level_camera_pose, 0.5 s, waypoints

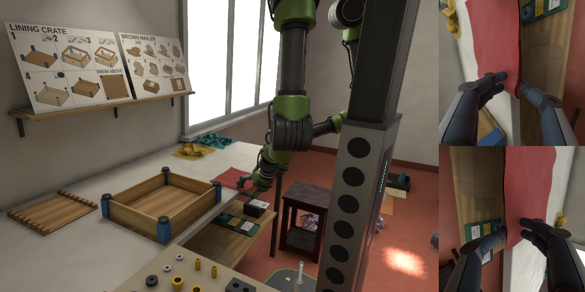R 197 549 1222, -72 65 25, -61 -76 21, 16, tips 0 -12 145, 12 21 146, -12 22 146. L 115 550 1088, -56 64 52, 46 77 -45, 14, tips 0 13 146, 12 -16 147, -12 -20 147. Base. Camera 553, 1 31 95, 100 -2 0
R549637556428565525439424521016t500500500i500500500m500500500 L529637522444564552546577455014t500500500i500500500m500500500 B500500500

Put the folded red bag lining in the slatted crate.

R549636556428564525439424521003t500506500i500493500m500491500 L529636522444564552546577455000t500492500i500511499m500501499
